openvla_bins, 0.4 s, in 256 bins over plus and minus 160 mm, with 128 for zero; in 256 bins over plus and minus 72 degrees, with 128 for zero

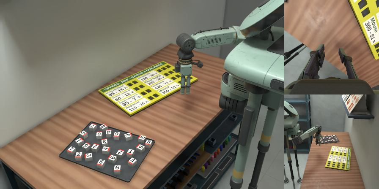R 208 -33 1546, 5 82 58, -6 -57 82, 43. Base. Camera 1025, -4 -82 -57

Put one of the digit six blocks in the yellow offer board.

74 189 89 127 105 112 84 128 128 128
